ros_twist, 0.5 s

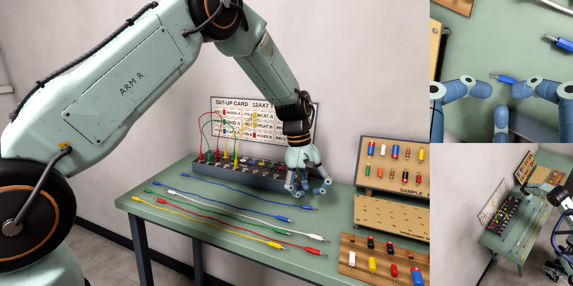R 555 -152 53, 5 -24 -97, -6 97 -24, 25, tips 0 -21 132, 18 10 132, -18 10 132. Base. Camera -66 -344 428, 71 61 -34, 64 -76 -3

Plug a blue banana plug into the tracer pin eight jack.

twist: {linear: {x: -0.008, y: 0.040, z: -0.010}, angular: {x: -0.42, y: -0.02, z: 0.49}}
gripper: {position: 0.025}
thumb: {thumb_x: 0.000, thumb_y: 0.000, thumb_z: 0.000}
index: {index_x: 0.000, index_y: 0.000, index_z: 0.000}
middle: {middle_x: 0.000, middle_y: 0.000, middle_z: 0.000}
cmd_vel: {linear: {x: 0.000, y: 0.000}, angular: {z: 0.000}}
